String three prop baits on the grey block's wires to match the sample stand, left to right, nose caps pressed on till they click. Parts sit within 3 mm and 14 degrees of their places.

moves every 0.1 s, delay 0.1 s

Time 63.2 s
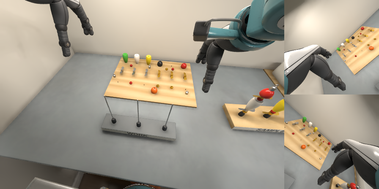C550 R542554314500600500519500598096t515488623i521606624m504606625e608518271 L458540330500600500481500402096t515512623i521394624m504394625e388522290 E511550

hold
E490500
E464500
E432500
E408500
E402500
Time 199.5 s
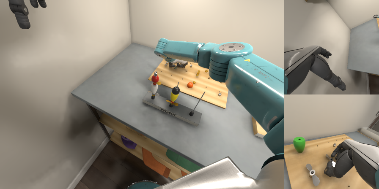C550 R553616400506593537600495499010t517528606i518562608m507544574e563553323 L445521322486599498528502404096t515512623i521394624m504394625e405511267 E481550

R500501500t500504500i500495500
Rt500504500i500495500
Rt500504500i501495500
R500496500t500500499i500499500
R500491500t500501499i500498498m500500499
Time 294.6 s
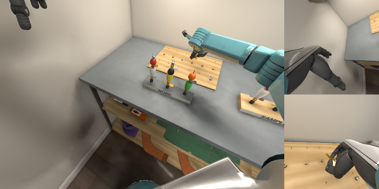C550 R577601402490593536591494541001t518534606i518555609m507544567e598552312 L445521322486599498528502404096t515512623i521394624m504394625e405511267 E481550

R492487475500481501500m500500497
R492487475499481500500
R492487476499481500500
R492486476499481501500m500501499
R493486476500481501500
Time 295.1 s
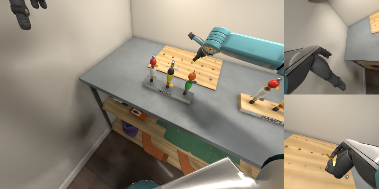C550 R573594389478593530572494569001t518534606i518556609m507544564e613548301 L445521322486599498528502404096t515512623i521394624m504394625e405511267 E481550

R493487476500481500500
R492487476500481500500
R492486476499481500500
R492486476499482501500
R492486476500482501500
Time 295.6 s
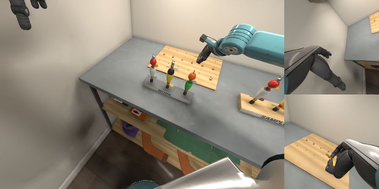C550 R568587376469593521545495589001t518534606i518556609m507545563e623543290 L445521322486599498528502404096t515512623i521394624m504394625e405511267 E481550

R492487476500481500500
R492487476500481500500
R492487477500481500500
R492487477499481501500
R491487476499481501500
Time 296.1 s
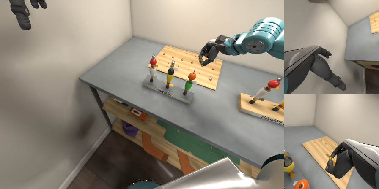C550 R564580363464593510512494599001t518534606i518556609m507545563e628538279 L445521322486599498528502404096t515512623i521394624m504394625e405511267 E481550

R491487476500481500500
R490487474500482500500
R489487472500484500500
R488492474500489500500e503501491
R489499479499494500500e502502493
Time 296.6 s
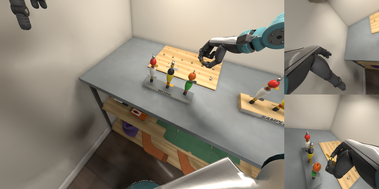C550 R559573349462593498480494598001t518534606i518556609m507545563e631535272 L445521322486599498528502404096t515512623i521394624m504394625e405511267 E481550

R492505491
R496508500
R498507504
R499505503
R500502502
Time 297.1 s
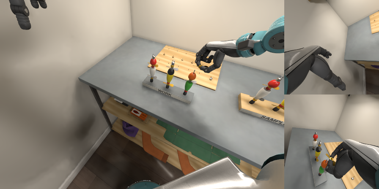C550 R555575344462593495475495597001t518534606i518556609m507545563e631535271 L445521322486599498528502404096t515512623i521394624m504394625e405511267 E481550

hold
hold
hold
R496501500500505500500
R493502501500510500500
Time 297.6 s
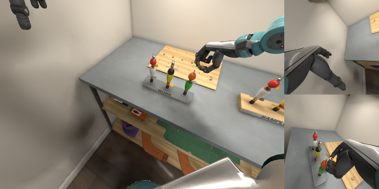C550 R555575345462593495476495597001t518534606i518556609m507545563e631536271 L445521322486599498528502404096t515512623i521394624m504394625e405511267 E481550

R492502501500511500500
R493503501501510500500t500504498i502492495
R496504500501507500500
R498505500500504500500
R500506500
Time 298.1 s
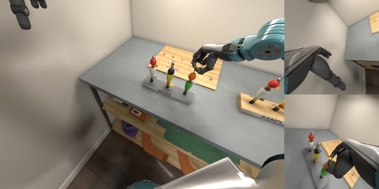C550 R552577345462592502492495600001t518534607i519555609m507545563e630536274 L445521322486599498528502404096t515512623i521394624m504394625e405511267 E481550

R500507500
R500508500
R500508500
R500507500
R500506500
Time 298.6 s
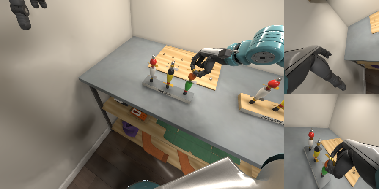C550 R552581345462593502493495600001t518534607i520555609m507545563e630537274 L445521322486599498528502404096t515512623i521394624m504394625e405511267 E481550

R500504500
hold
hold
R500502500t500502499i500496498
Rt500500501i500499500
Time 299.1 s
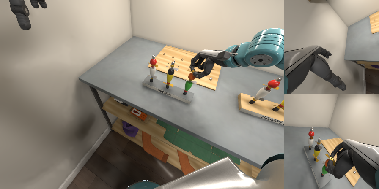C550 R552582345462593502493495600001t518534606i520555609m507545563e630537274 L445521322486599498528502404096t515512623i521394624m504394625e405511267 E481550

Rt500499500i500501500
Rt500498500i500501499
R500500501t500497500i500502499
R500497501t500496500i500502499
R502491501t499493499i499511499m500499504
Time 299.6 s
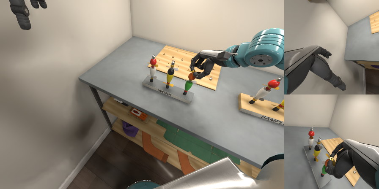C550 R552582345462593502493495600005t518531606i519558608m507545563e630537274 L445521322486599498528502404096t515512623i521394624m504394625e405511267 E481550

R507488502t498491499i498513499m500498507
R516490509t499493501i498510500m499498507
R524495516500502499500t500498501m499500506
R525506519499507497500m500501504
R522516518498513495500m500501503
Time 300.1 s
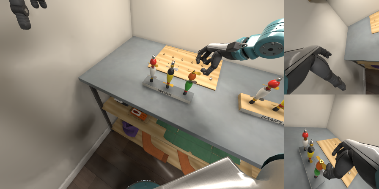C550 R559578350463593503495495600019t517522606i517571608m506543572e631536272 L445521322486599498528502404096t515512623i521394624m504394625e405511267 E481550

R518519516497517494500
R515517515497518493500
R513516514497518492500
R513517513498518492500
R514517513498519492500
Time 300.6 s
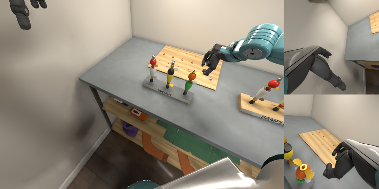C550 R568587358476597507524499597019t517523606i517571608m506544574e628538279 L445521322486599498528502404096t515512623i521394624m504394625e405511267 E481550

R514516513497519493500
R513516513497518493500
R513516513497518492500
R513516513497518492500e485507523
R513517514497518492500e483508523
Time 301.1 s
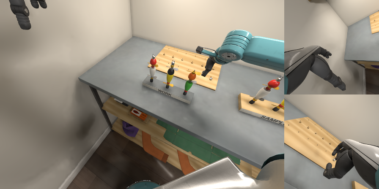C550 R576596365491599507555499583019t517523606i517571608m506544574e622543290 L445521322486599498528502404096t515512623i521394624m504394625e405511267 E481550

R515518515498518492500
R517521514498517493500
R520523513498511495500
R522523511499506498500
R518518507500502499500
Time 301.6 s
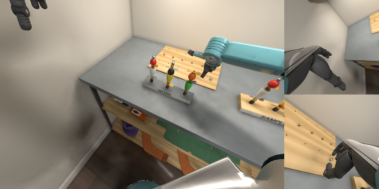C550 R586607372504600503575495566019t517523606i517571608m506544574e614548300 L445521322486599498528502404096t515512623i521394624m504394625e405511267 E481550

R512511503
R506506501
R503503501
R501502500
hold
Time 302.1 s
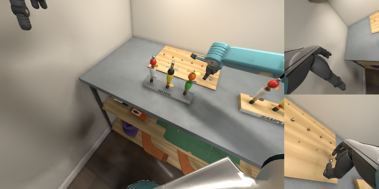C550 R590612374504600504575494565019t517523606i517571608m506544574e614550299 L445521322486599498528502404096t515512623i521394624m504394625e405511267 E481550

R500500500
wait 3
R509505500t500505500i500495500
R518510500
R518513500i500495500
R512513501i501495500
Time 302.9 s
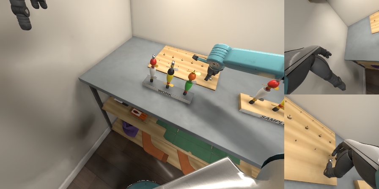C550 R594614374504600504575494565014t517526606i517567608m506544574e616550298 L445521322486599498528502404096t515512623i521394624m504394625e405511267 E481550

R506510501i501495500
R502506500t501502500i501495500
Rt500503500i500495500
Rt500504500i500495500
R500500500t500504500i500495500
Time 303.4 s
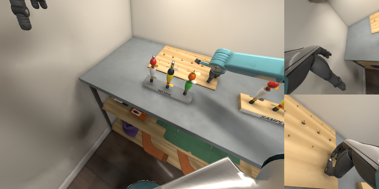C550 R597618374504600504575494565007t517530607i518560608m506544574e616551297 L445521322486599498528502404096t515512623i521394624m504394625e405511267 E481550

Rt501504500i501495500
R500496500t500501500i500499500
R500492500t500500499i500498498
R498484499t500503497i501496496m500500497
R496478497t501505497i501494496
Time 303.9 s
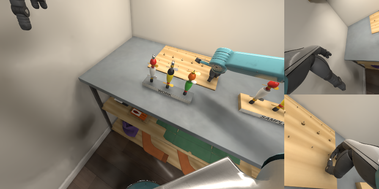C550 R597617374504600504575494565003t517532607i518557608m506544574e616550297 L445521322486599498528502404096t515512623i521394624m504394625e405511267 E481550

R491472493500496500500i501495498m500500497
R486470490500491500500t500505498i501494498m500500497
R484474488499485500500m500500497
R484479488499482500500m500500497
R485483489500481500500i501494497m500500497
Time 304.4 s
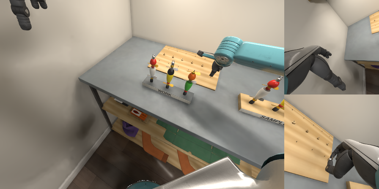C550 R592603370504600504567494574001t518534607i519556608m506544569e620546293 L445521322486599498528502404096t515512623i521394624m504394625e405511267 E481550

R485485489500481500500
R485485489500480500500m500500497
R485484489500480501500
R485485489500481501500
R485485489500481500500m500501498
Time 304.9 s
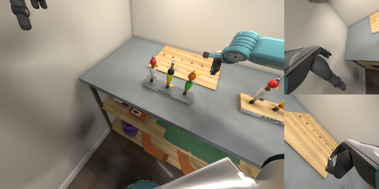C550 R584595364502600505537494593001t517534607i518556608m506544565e625541286 L445521322486599498528502404096t515512623i521394624m504394625e405511267 E481550

R485485489500480500500
R485485489499480500500
R485484489499481500500
R485484489500481500500
R485485489500481501500
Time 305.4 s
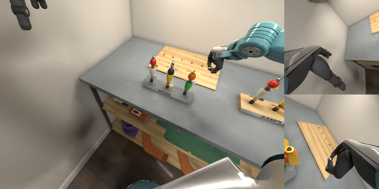C550 R576587358501600506502494600002t517534607i518556608m506545563e628538280 L445521322486599498528502404096t515512623i521394624m504394625e405511267 E481550

R485485489500480501500
R485485490500481500500
R485485490500481500500
R484486489499480500500
R484486488499480500500
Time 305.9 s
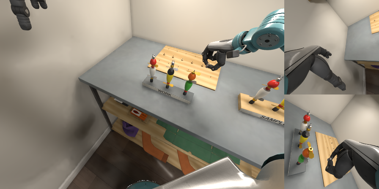C550 R568579353499600506468494595002t517534607i518556608m506545563e629536276 L445521322486599498528502404096t515512623i521394624m504394625e405511267 E481550

R481485487500481500500
R479486487500482501500
R476492489500487501500
R476498492499494500500
R484504498499498500500
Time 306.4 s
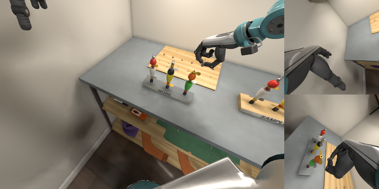C550 R557572346496600505440494580002t517534607i519556608m506545563e628536278 L445521322486599498528502404096t515512623i521394624m504394625e405511267 E481550

R494507504
R499507505
R500505504
hold
hold
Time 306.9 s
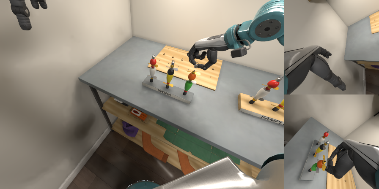C550 R553574347496600504438495578002t517534607i519556608m506545563e627538282 L445521322486599498528502404096t515512623i521394624m504394625e405511267 E481550

hold
R500500499501494500500
R499500498500488500500
R499502498500487500500
R499503498500488500500
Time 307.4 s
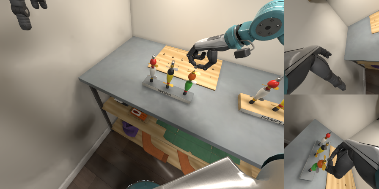C550 R553575346496600504430495571002t517534607i519556608m506545563e627538282 L445521322486599498528502404096t515512623i521394624m504394625e405511267 E481550

R500504498500492500500
R500504499500496500500
R500506500
R500507500
R500506500
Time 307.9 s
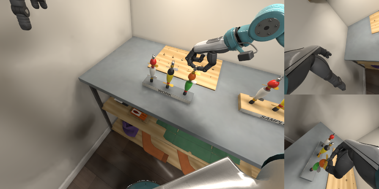C550 R553577346496600503423495564002t517534607i519556608m506545563e627538282 L445521322486599498528502404096t515512623i521394624m504394625e405511267 E481550

R500504500
hold
hold
R500502501t501509495i502490495m500500501
R500504501t502515491i503485490
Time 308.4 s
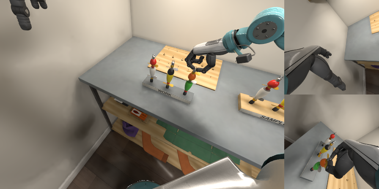C550 R553578346496600504423494564001t518534607i519556608m506545563e627538282 L445521322486599498528502404096t515512623i521394624m504394625e405511267 E481550

R500506501t502517490i504484489
R500509500t502518489i504482489
R500512500m500500499
R500514500
R500516501t502518490
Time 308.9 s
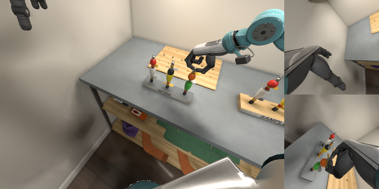C550 R553579346495600505424493564001t518534606i519556608m506545563e627538282 L445521322486599499528502404096t515512623i521394624m504394625e405511267 E481550

R500517501
R500518501
hold
R500518501
R500517501
R500512501
R500507501
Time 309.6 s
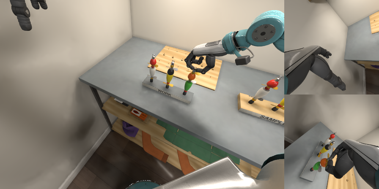C550 R553579347495600505424493564002t518534606i519556608m506545563e627538282 L445521322486599499528502404096t515512623i521394624m504394625e405511268 E481550

R500503501
R500500501
R500497501
R500496501
R500496501500500500500
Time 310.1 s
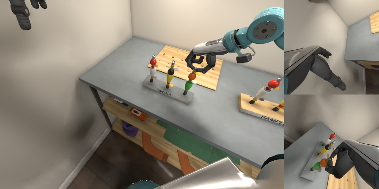C550 R553578346496600503423495564001t518534607i518555609m506545563e627538282 L445521322486599498528502404096t515512623i521394624m504394625e405511267 E481550

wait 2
R500499500t501515492i503487491
R500501500t500505497i501495497
Rt500499500i500501500
Rt500498500
Rt500498500i500502500
R501500501t500497500i500503500
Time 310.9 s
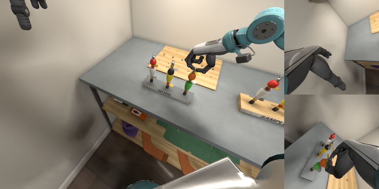C550 R553578346496600503423495564003t518532608i518556609m506545563e627538282 L445521322486599498528502404096t515512623i521394624m504394625e405511267 E481550

R500495500t500494501i499507499m500500502
R500488499t499491500i498512499m500499506
R501478499t499492500i499512499m500498507
R505470497t499496499i499508499m500499507
R513465489t500500499m500500506
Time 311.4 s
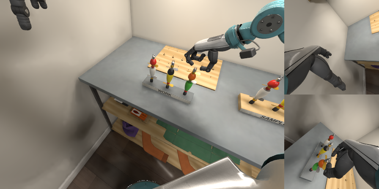C550 R553575346496600503423495564016t517524608i517566608m506544567e627538282 L445521322486599498528502404096t515512623i521394624m504394625e405511267 E481550

R521465482t500501499
R524469479
R523476480
R518483485
R513489490
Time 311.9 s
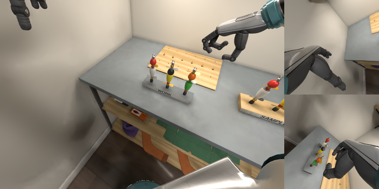C550 R563557338496600504423494564020t517523607i517571608m506543574e631534272 L445521322486599498528502404096t515512623i521394624m504394625e405511267 E481550

R507494495
hold
hold
hold
hold
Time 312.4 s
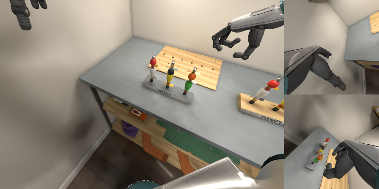C550 R566554335496600503423495564020t517523607i517571608m506543574e632533269 L445521322486599498528502404096t515512623i521394624m504394625e405511267 E481550

hold
hold
hold
hold
hold
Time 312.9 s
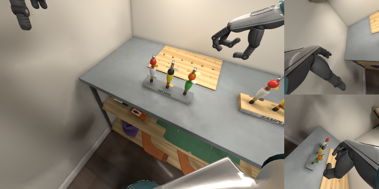C550 R566554335496600503423495564020t517523607i517571608m506543574e632533269 L445521322486599498528502404096t515512623i521394624m504394625e405511267 E481550

done
